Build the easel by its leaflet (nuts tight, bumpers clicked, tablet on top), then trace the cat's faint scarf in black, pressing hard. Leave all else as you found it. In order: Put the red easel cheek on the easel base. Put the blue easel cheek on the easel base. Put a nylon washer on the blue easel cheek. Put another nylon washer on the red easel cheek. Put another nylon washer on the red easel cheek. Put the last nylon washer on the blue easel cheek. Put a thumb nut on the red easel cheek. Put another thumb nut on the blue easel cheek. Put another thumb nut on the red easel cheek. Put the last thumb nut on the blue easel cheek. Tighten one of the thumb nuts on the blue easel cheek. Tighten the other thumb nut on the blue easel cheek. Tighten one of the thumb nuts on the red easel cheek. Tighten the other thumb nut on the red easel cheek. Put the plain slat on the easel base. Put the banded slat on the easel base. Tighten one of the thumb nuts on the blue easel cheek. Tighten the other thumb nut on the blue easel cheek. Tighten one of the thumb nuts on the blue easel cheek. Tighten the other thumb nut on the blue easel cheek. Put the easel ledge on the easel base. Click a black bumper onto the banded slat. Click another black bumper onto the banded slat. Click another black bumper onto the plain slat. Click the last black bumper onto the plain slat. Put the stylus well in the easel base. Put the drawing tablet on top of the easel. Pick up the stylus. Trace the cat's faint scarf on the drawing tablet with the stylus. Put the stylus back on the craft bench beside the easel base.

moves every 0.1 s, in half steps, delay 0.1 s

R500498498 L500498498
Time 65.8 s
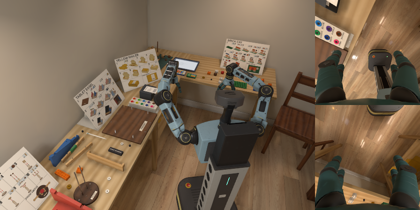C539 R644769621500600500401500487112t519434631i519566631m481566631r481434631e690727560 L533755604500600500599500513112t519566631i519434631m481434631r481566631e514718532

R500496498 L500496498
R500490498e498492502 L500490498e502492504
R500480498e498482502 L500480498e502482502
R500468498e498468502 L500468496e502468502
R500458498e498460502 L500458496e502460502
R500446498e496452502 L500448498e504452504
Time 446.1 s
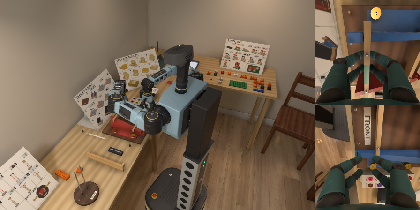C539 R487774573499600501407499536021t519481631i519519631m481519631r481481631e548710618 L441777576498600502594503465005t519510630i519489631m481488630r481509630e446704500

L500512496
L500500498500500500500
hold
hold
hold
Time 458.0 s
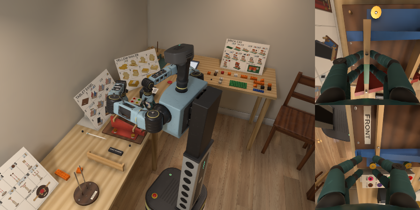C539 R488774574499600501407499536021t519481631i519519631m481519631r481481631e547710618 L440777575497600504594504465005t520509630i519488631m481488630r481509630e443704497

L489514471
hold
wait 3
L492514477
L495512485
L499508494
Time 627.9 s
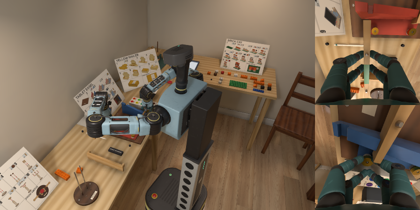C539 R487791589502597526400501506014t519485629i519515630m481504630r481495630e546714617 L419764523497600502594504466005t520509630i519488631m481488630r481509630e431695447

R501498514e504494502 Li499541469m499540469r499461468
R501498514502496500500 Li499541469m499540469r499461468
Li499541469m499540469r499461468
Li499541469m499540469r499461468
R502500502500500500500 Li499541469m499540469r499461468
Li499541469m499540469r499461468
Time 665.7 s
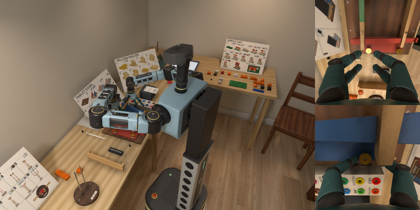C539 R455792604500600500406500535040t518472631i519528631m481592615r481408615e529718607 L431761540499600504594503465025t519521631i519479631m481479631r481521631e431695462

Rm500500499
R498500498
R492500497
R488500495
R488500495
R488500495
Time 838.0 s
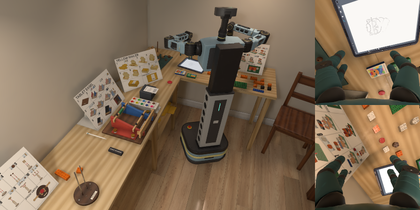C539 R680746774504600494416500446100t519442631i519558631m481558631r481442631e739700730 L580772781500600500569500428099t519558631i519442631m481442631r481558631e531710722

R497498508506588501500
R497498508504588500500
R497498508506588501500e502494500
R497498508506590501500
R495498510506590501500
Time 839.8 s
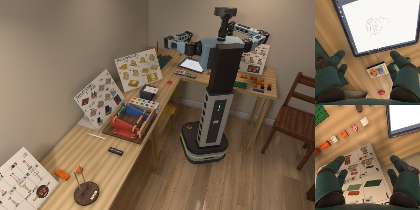C539 R679746779500600500431500573100t519442631i519558631m481558631r481442631e738700731 L580772781500600500569500428099t519558631i519442631m481442631r481558631e531710722

B501503505
B503511518
B506521536
L490500499 B508531552
B509536562
B509537563
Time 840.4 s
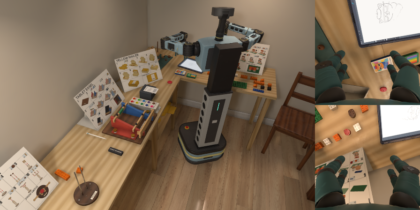C539 R656746785500600500424500564100t519442631i519558631m481558631r481442631e715700746 L557772776500600500577500436099t519558631i519442631m481442631r481558631e512710709

B508532555
B506524539
B503512520
hold
hold
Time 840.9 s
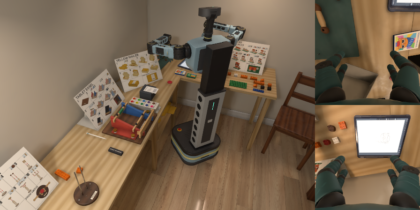C539 R624746787501600500415501553100t519442631i519558631m481558631r481442631e694700756 L528772764501600500585499447100t519558631i519442631m481442631r481558631e496710695

hold
hold
hold
hold
hold
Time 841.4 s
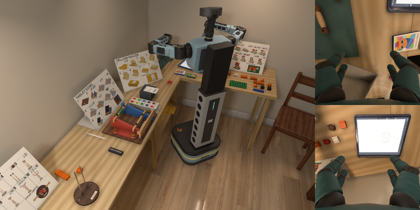C539 R625746787500600500415500553100t519442631i519558631m481558631r481442631e695700756 L529772765500600500585500447100t519558631i519442631m481442631r481558631e497710695

hold
R502520520 L529502493
R500544544 L557506488
R499572574 L592512483
R499588592 L615514479
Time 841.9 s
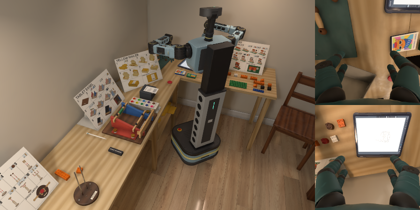C539 R625750792500600500415501553100t519442631i519558631m481558631r481442631e692702757 L534773764500600500585500447100t519558631i519442631m481442631r481558631e499711697

R500600602 L631516477
R502604607 L637516473e554516543
R500604600 L639516473e560514544
R499602592 L637516473e568516545
R499594568 L631520475e570518541
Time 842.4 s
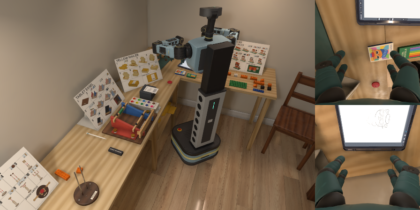C539 R625772813500600498415501553100t519442631i519558631m481558631r481442631e679709763 L562776759499600500585500447100t519558631i519442631m481442631r481558631e510715706

R500582544 L619526475
R500554522 L592538479
L564544484
L531536491
R498500498
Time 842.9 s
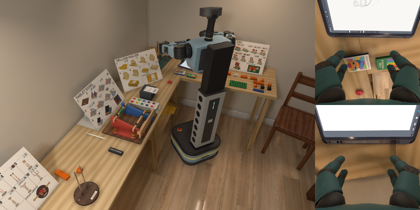C539 R626785822500600499415501553100t519442631i519558631m481558631r481442631e673714764 L583784755499600499585500447100t519558631i519442631m481442631r481558631e522720711

L502506498502500498500
L500500498
hold
hold
R498510496 L500510500
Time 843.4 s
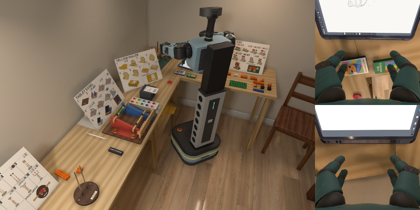C539 R625785822500600500415500553100t519442631i519558631m481558631r481442631e673714764 L584785755500600500585500447100t519558631i519442631m481442631r481558631e522720711

R497524494 L500524502
R495544491 L502546504
R495558491 L502560504
R495560489 L504562504
R495552489e482518498 L504554504
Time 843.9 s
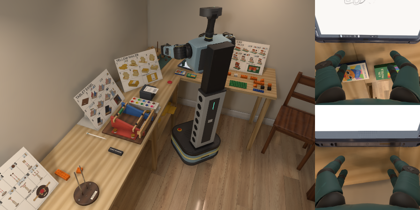C539 R625794821500600500415501553100t519442631i519558631m481558631r481442631e671718763 L585794757500600500585500447100t519558631i519442631m481442631r481558631e525724711

R495538489 L504538502
R497524494 L502526502
R499514494 L502514500
R497506494 L502508502
R495502489 L504502504
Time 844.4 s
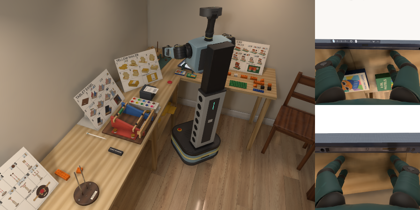C539 R624800820500600500415500553100t519442631i519558631m481558631r481442631e669720763 L586800758500600500585500447100t519558631i519442631m481442631r481558631e528727710

R491500485 L505500509
R492500483 L507498511
R493498485 L507498511
hold
Li500499501
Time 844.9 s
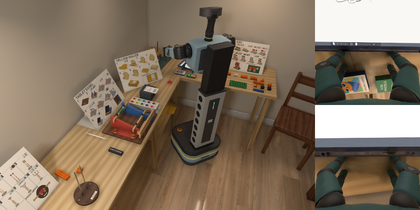C539 R623800818501600501416500554100t518442631i519559631m481558631r481442631e670720763 L586801759500600499585500448100t517558631i519442631m481442631r481558631e529727711

hold
Ri500499500
R495500491t502499500 Lt503500499
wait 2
Lt503500500i500499499
Ri500499501
Lt503500500
R493500489t502499500i500498501 L507498511
R491500485t503499499 L511498515t504500501
R492498483496498504500 L511496515504502496500
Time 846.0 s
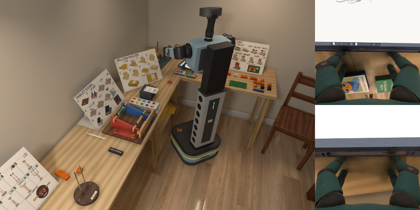C539 R623800818501600501416500554100t518442631i519559631m481558631r481442631e670720763 L586801759499600499585500447100t518558631i519442631m481442631r481558631e530727711

R491496485489498507500 L511494515511502491500e494494501
R489494485481498512500i500498500 L509492513519500488500
R487490485476496516500t503498500 L507488511524500484500
R485486485474496518500 L505484507528500483500
R484482482474496518500i500498500 L505480507528500483500t505499499i500498500
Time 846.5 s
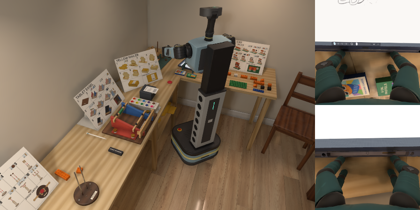C539 R624800818496600494416500555100t518442631i519558631m481558631r481442631e670720763 L587801759504600506585500447100t518559632i519443631m481442631r481558631e526727710

R484482482476496516500t504499500 L507476507526500484500
R486480483481496512500 L507474511519500488500i500498500
R486484483t504499499 L509476513513500489500
L509480513
R484494480
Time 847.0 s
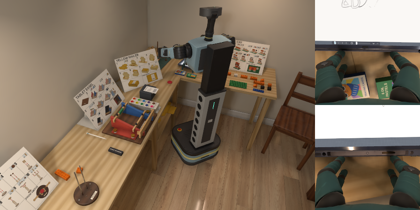C539 R624797819487597480416501555100t518442631i519558631m481558631r481442631e664720764 L586798759512597520585500447100t518558631i519442631m481442631r481558631e517727706

R484496480t505499500 Lt506499500
Ri500498501
hold
Lt506500500
Li500498499
R484494478t505500500 L509488513
R484480476 L507474511
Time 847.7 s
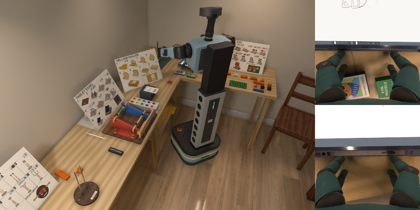C539 R624796819488597480416501555100t518441631i519558631m481558631r481442631e664720764 L586797759513597520585500447100t518558631i519442631m481442631r481558631e517727706

R483462470496498504500t506500500 L501454508504502496500
R480442456496504504500 L490434499504506496500
R480430442496508504500t506500499 L479422490504512496500t506499500e462462494
R479426432498512504500e567470490 L473420485506514497500e457458490
R477428427498514504500 L471424485504516496500i500498500
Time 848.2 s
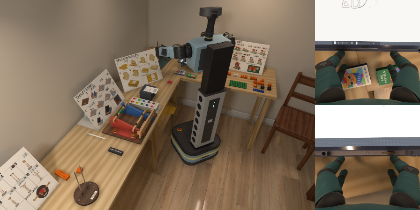C539 R623786813486597481419500559100t519442631i519558631m481558631r481442631e675716763 L582786756514597519581500442100t518558631i519442631m481442631r481558631e510721704

R477432427496514504500 L471428485504516498500
R477436427494514503500 L471432487504516498500t506500500
R477438427494514503500 L473432487504516496500
R477440427496514504500 L473434485502516496500
R475436425496514504500t505501500 L473430485504516496500
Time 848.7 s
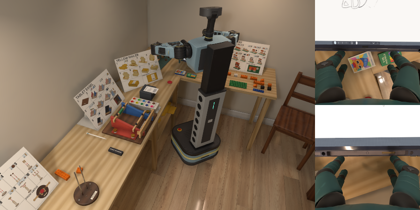C539 R622773802484597483427500568100t519441630i519558631m481558631r481442631e687711759 L574773750517597518573500432100t518558631i519442631m481442631r481558631e501715698

R473432425496514504500i500499500 L474428481504516496500
R471432425496512504500t505501501 L476428482504514496500
R471436429496510504500 L478432480502512496500
R473454445496506504500 L489452489
R478474462 L500470498502504496500
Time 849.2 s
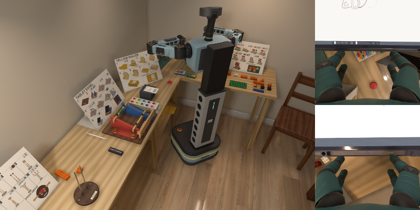C539 R620760791482597485434500576100t519441631i519558631m481558631r481442631e693707756 L567760744518597516566500425100t518558631i519442631m481442631r481558631e494709692

hold
Lt507500499
Rt505501500
hold
R482494482
Li500498499
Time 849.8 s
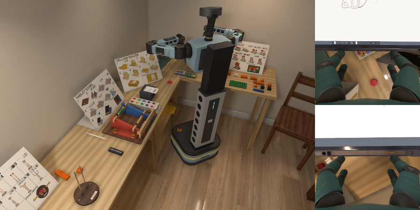C539 R619759790482597484435501576100t519442631i519558631m481558631r481442631e693707756 L566760744518597515565500424100t519558631i519442631m481442631r481558631e493709691

B499501501
B498502503
Rt505501499 Lt506500499 B497503505
B496503506
Ri500498501 Li500498500 B495504507
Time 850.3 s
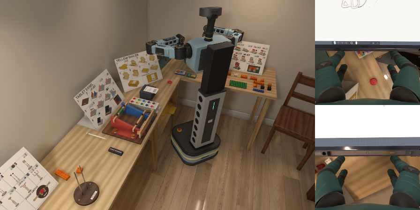C539 R618759789482597484434501575100t519442631i519559631m481558631r481442631e692707756 L565760742518597515566500425100t519558631i519442631m481442631r481558631e493709690

B495505508
Lt506500500 B494506509
B493506511
B492506512
B492507512
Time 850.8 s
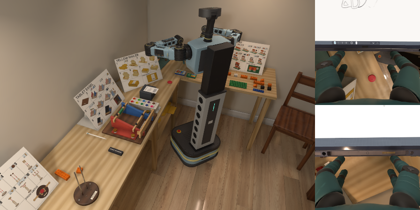C539 R612759785483597483431501573100t519442631i519559631m481558631r481442631e687707755 L560760736518597516569499428100t519558631i519442631m481442631r481558631e490709680

Rt506501501 B492507512
B492507512
B492507513
Ri500497500 Lt506501500 B492508513
B492507513
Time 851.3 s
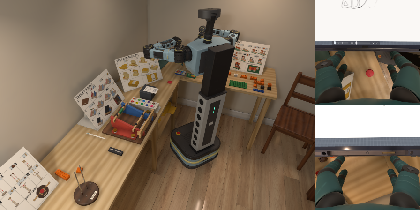C539 R604759780484597482428501570100t519442632i519558631m481558631r481442631e681707753 L555760729517597517572500431100t519558631i519442631m481442631r481558631e488709670

B492507512
B492506511
B493506510
B493506509
Rt505501499i500498501 B494505509
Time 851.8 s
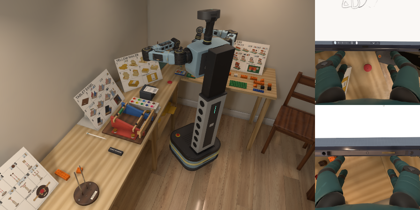C539 R598759775485597482426501567100t519442631i519558631m481558631r481442631e676707750 L551760722516597517575500433100t519558631i519442631m481442631r481558631e486709660

Lt505500499 B495504507
B497503506
B497503504
Lt505500500 B498502503
hold
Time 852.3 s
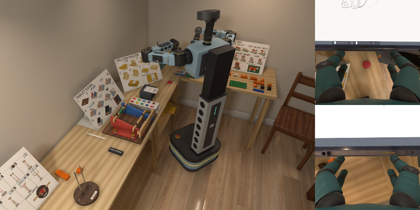C539 R595759772485597481424501565100t519442631i519558631m481558631r481442631e673707749 L549760718516597518576499435100t519558631i519442631m481442631r481558631e485709655

Rt506501500i500497501 B500500501
B499501502
B498502503
Rt505502501 B497503505
Li500497499 B496503506
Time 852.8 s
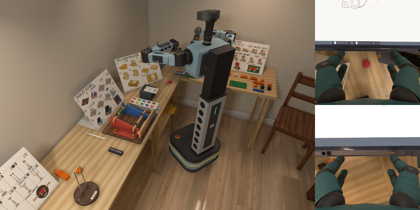C539 R594759772485597481424501565100t519442631i519558631m481558631r481442631e672707749 L549760717516597518576499436100t518558631i519442631m481442631r481558631e485709654

B495504508
B494505509
B493506510
B493507510
B492507511
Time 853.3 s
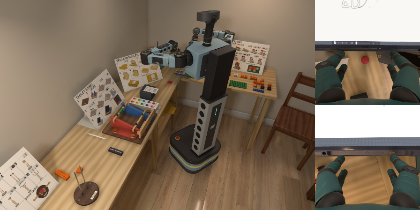C539 R589759767485597481422501562100t519442631i519558631m481558631r481442631e668707747 L546760711515597518579499438100t518558631i519442631m481442631r481558631e484709645

B492507512
B492507513
B492507513
B491507513
Lt506501499 B491507512
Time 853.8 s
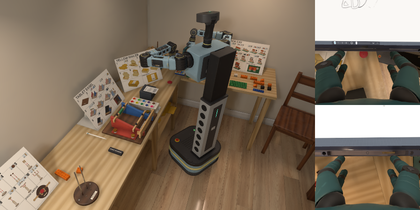C539 R583759760486597480419501559100t519442631i519558631m481558631r481442631e662707744 L542760703514597519581499442100t518558631i519442631m481442631r481558631e483709635

B492507512
Li500498500 B493507512
Rt505501500 B493507511
B493506510
B494505509
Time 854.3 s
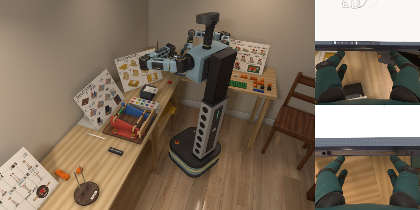C539 R577759754487597480417501555100t519442631i519558631m481558631r481442631e657707741 L538760695513597520584500445100t518558631i519442631m481442631r481558631e483709625

B495504508
B496504506
Rt505502499 B497503505
B498502504
B498501503
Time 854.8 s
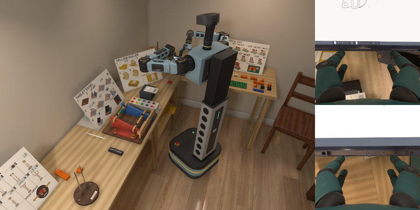C539 R574759751488597479416501554100t519442631i519558631m481558631r481442631e655707740 L537760691513597520585500447100t519558631i519442631m481442631r481558631e483709620

Ri500496500
B499501501
Rt505502501 Li500497499 B498502503
B497503505
B495504507
